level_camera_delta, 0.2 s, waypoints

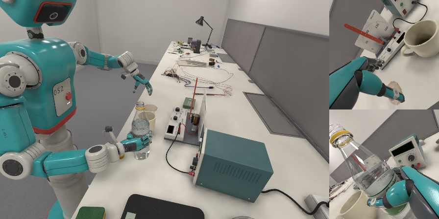R -51 371 454, 21 3 98, 98 -3 -21, 53, tips 9 0 82, 14 64 83, 2 63 83, -8 64 80, -19 69 67. L -77 348 715, 0 100 0, -99 0 12, 63, tips 10 8 81, 14 -69 82, 3 -70 83, -8 -70 80, -19 -69 68. Camera 493, 4 52 86, 100 -8 0

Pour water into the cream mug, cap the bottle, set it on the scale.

R511481507488503491485t504544490i500477500m501481496r500490501l500500500 L500500500500500500500
